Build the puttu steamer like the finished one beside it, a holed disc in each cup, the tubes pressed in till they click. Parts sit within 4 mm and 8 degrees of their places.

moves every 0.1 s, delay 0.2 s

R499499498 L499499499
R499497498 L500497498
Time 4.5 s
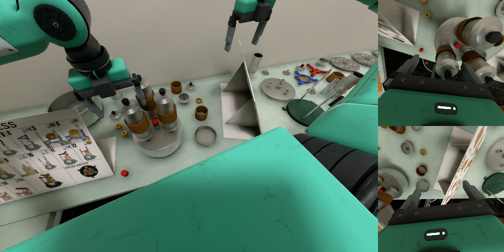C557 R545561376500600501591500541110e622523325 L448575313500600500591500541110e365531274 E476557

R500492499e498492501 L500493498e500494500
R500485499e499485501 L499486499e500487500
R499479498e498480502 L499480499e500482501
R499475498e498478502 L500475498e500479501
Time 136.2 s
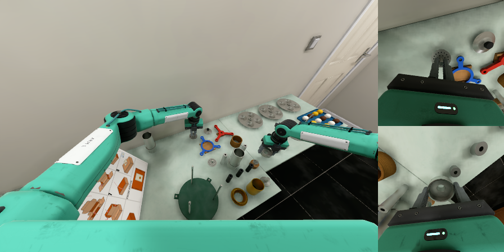C547 R611666351500600500598500481064e649567278 L503668387500600500600500506012e433590331 E500547

R482454504500498500500 L487452493500501500500
R472458506500497499500 L481454490e474475502
R465461507500497499500 L476456487499501500500e471474500
R462464508500497500500 L473458486499502500500
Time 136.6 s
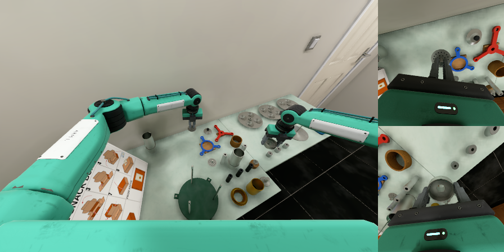C547 R606646352500600500598500483064e651562275 L500647386500600501600500506012e425579333 E500547

R461466509500496500500 L472459485
R460466509500496500500 L471460484500501500500
R460467509500497500500 L471460484500502500500
R459467509500497500500e481485528 L471460484
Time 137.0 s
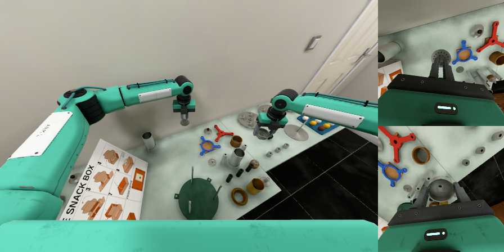C547 R590630356501600500599500488064e647557283 L489628380500600500600500504012e410568332 E500547

R459468509500497500500e479483528 L471460484499501501500e473479491
R460468509500497500500 L470461484499501501500e474480489
R460467509500497500500 L470460484500502500500e473481487
R461468508500497500500 L472462485
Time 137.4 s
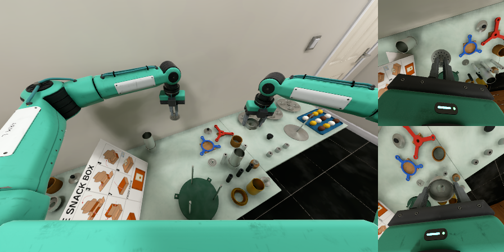C547 R572616361501600500600499493064e640551294 L476611373500600500600500501012e397559327 E500547

R463470507500497501500 L474464486499501500500
R471477506500497501500 L479471488499501500500
R481484504 L486481492
R490491502 L493489496
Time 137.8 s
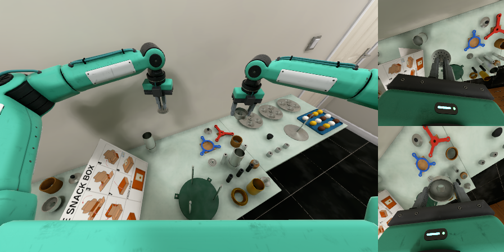C547 R556603364500600500600500497064e630545305 L465595367500600500600500499012e385551321 E500547

hold
hold
hold
hold
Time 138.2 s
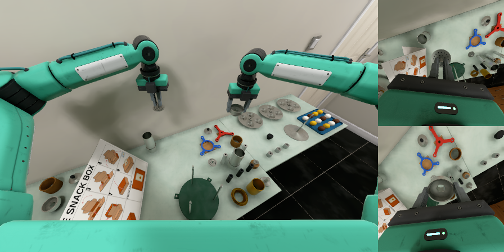C547 R552600366500600500600500498064e626543308 L462591365500600500600500499012e382549319 E500547

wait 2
L500500498
hold
R500499498
hold
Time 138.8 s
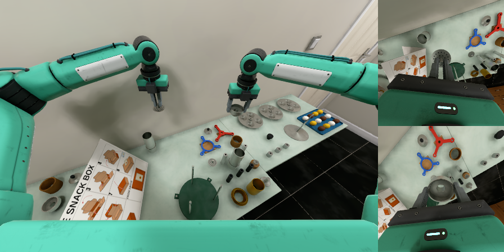C547 R552600366500600500600500498064e626543308 L462591365500600500600500499012e382550319 E500547

hold
hold
B498505504
B495514511
B491525518
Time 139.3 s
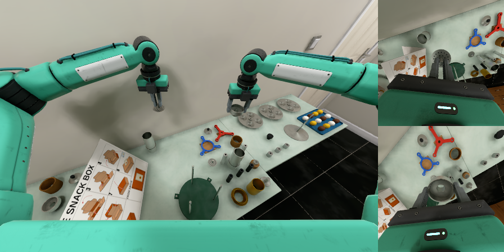C547 R552600365500600500600500498064e625543308 L462591365500600500600500499012e381550319 E500547

B488534525
B485542532
B482549538
R500499499500500499500 B479554542
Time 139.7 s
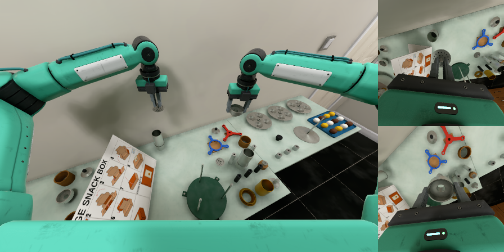C547 R551600365499600500600501498064e624543308 L461591365500600500600500499012e380550318 E500547

B477558545
B477560547
B477561547
B477560547
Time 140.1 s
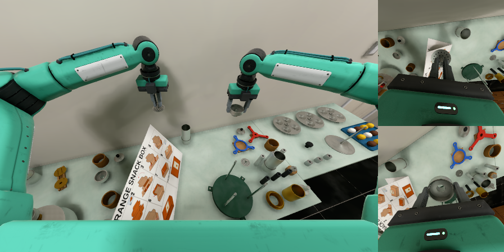C547 R552600365500600500600500498064e625543308 L462591365500600500600500499012e382549319 E500547

B477557545
B479552541
B482547536
B486540531
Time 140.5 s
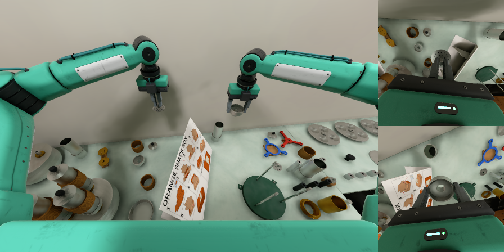C547 R552600365501600500600499498064e627543308 L462591365500600500600500499012e383550319 E500547

B489531525
R503500500500500501500 B492522517
B496512509
B499506504
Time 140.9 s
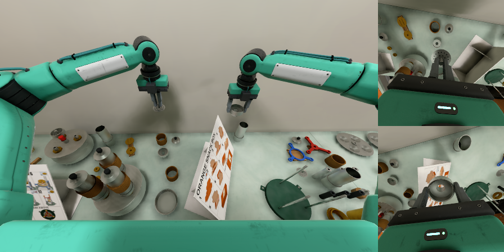C547 R553600366501600500600499498064e627543309 L463591365501600500600499499012e384550320 E500547

B501508507
B502518513
B503529520
B504540527
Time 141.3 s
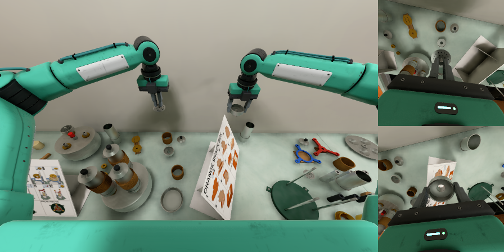C547 R552600366500600500600500498064e625543308 L462591365500600500600500499012e381550320 E500547

B505548534
B505554538
B505559541
B505562544
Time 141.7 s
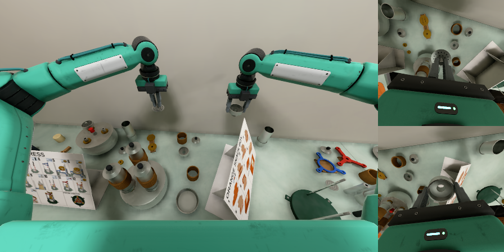C547 R551600365500600500600500498064e621543311 L461591365500600500600500499012e377550317 E500547

B505565546
B505565547
B505564545
B505560543
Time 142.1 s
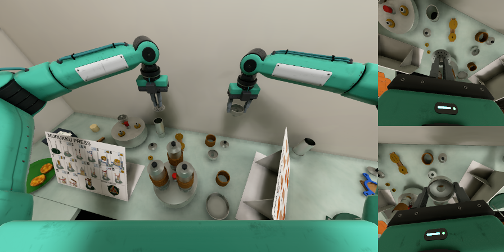C547 R552600365500600500600500498064e625543308 L462591365500600500600500499012e381550319 E500547

B504555539
B504548535
B504541529
B503532523
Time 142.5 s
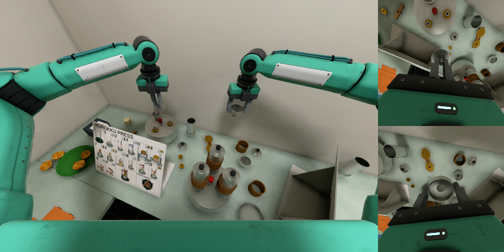C547 R552600365500600500600500498064e623543309 L462591365501600500600499499012e379550318 E500547

B502522516
B501511509
hold
hold
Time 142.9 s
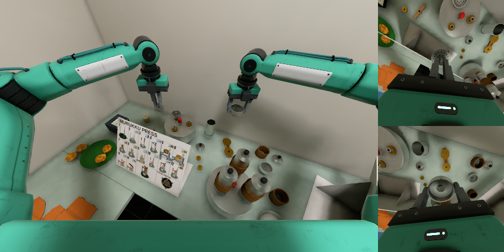C547 R553600365501600500600499498064e627543308 L463591365501600500600499499012e384550319 E500547

hold
hold
hold
R498499499
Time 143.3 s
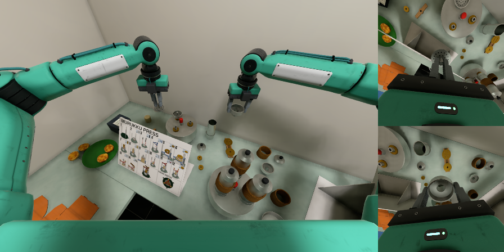C547 R552600365500600500600500498064e625543308 L462591365500600500600500499012e381550319 E500547

hold
hold
hold
hold
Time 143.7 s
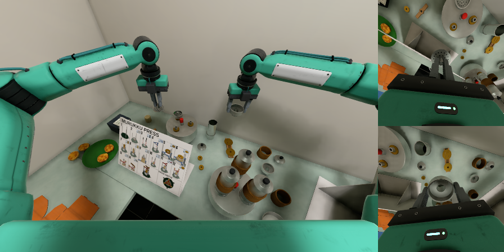C547 R552600365500600500600500498064e626543308 L462591365500600500600500499012e382550319 E500547

R494502502500498500500
R488507506500496500500
R479515512500493500500
R471521517501490500500
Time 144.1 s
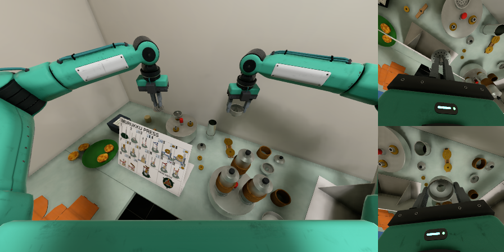C547 R551601366500600500600500500064e624544310 L462591365500600500600500499012e382550319 E500547

R465525520501488500500
R463527521500487500500e463513526
R462528521500487500500e460514525
R462527521501487500500e457516524
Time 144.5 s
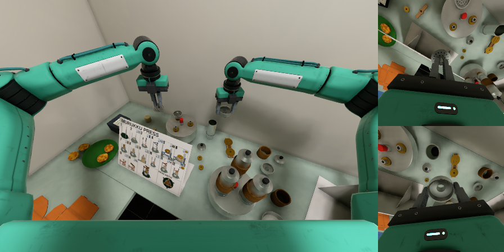C547 R540610373500600500599500514064e614548318 L462591365500600500600500499012e382550319 E500547

R463527522501487500500e457519521
R463528522501487501500e455519519
R462528522501487501500
R463527522501487500500
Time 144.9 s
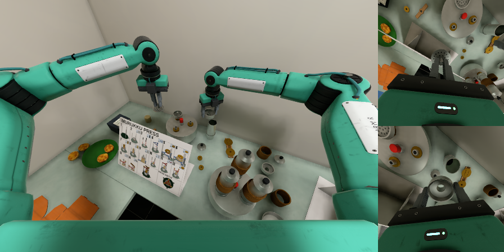C547 R521624385500600499593500536064e592556330 L462591365500600500600500499012e382550319 E500547

R465525521501487500500
R469523518501488500500
R477517513501492500500
R487510508501495500500
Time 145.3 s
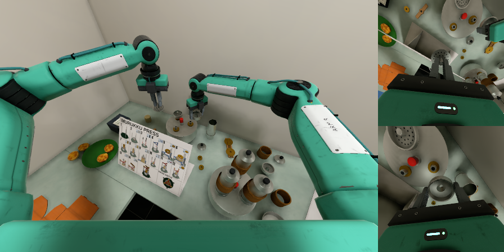C547 R507635393500600499586500551064e576563334 L462591365500600500600500499012e383549319 E500547

R495503503
hold
R502498499
hold
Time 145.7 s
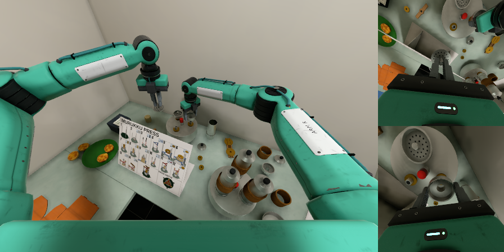C547 R499641398501600500581499559064e566567335 L462591365500600500600500499012e383549319 E500547

hold
hold
hold
R502498499
hold
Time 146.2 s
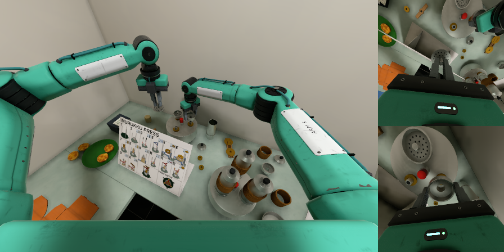C547 R499640398501600500581499559064e566567335 L462591365500600500600500499012e383549319 E500547

hold
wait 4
R501504498
R501509498
R501509498e496505499
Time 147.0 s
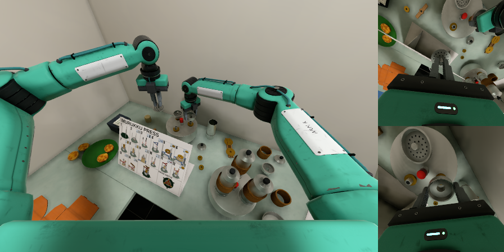C547 R500640398501600500581499559064e566568335 L462591365500600500600500499012e383549319 E500547

R501505499e496502499
R500503499
R500504498
R501504499
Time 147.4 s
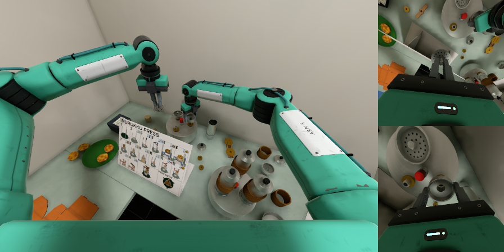C547 R500645398501600500581499559064e566569334 L462591365500600500600500499012e382550319 E500547

R501504499
hold
hold
hold
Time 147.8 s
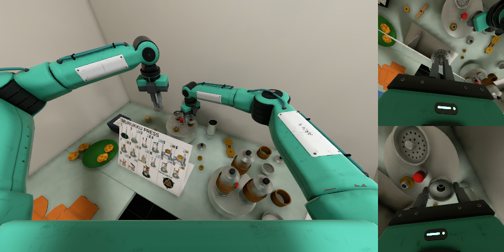C547 R500647398501600500581499559064e565570334 L462591365500600500600500499012e382550319 E500547

R500502498
R500505498
R501506499
R501504499500500501500
R500502499
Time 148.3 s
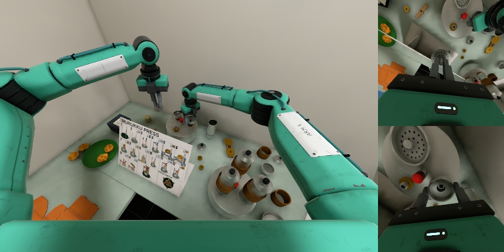C547 R500649398501600500581499559064e565572334 L462591365500600500600500499012e382550319 E500547

hold
hold
hold
R500501498500500500513
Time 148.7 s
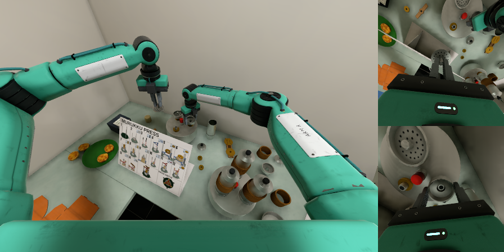C547 R500650398500600500581500559064e565572335 L462591365500600500600500499012e382550319 E500547

hold
hold
R501498499
R501494499
R501487499
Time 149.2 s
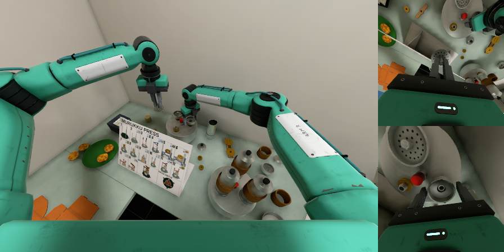C547 R500650398501600500581500559077e565572334 L462591365500600500600500499012e383550319 E500547

R503478498
R506469495500501500500e510482500
R516469489500503500500
R531477479500506500500
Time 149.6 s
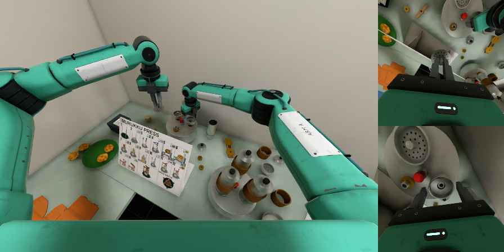C547 R500645398500600500581500559077e566570334 L462591365500600500600500499012e383550319 E500547

R543487473500507500500
R547493470500507501500e553491488
R548497469499507501500
R548500469499507500500
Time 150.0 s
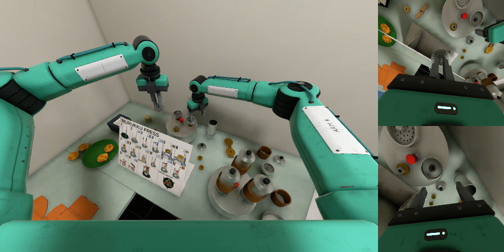C547 R512635390501600501585499553077e584562332 L462591365500600500600500499012e383549319 E500547

R547502469499507499500
R547502469499507500500e543497477
R547502469500507500500
R547501469500507500500
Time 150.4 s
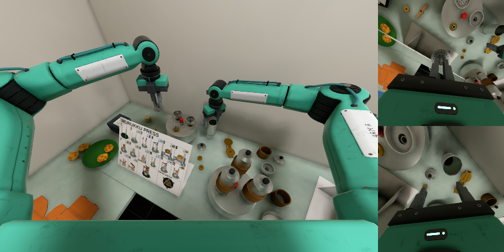C547 R532635377500600501590500543077e607560324 L462591365500600500600500499012e382550319 E500547

R547502469499507500503
R546502470499507500500
R546502470499507500500e535499464
R546501469499508499500e532498463
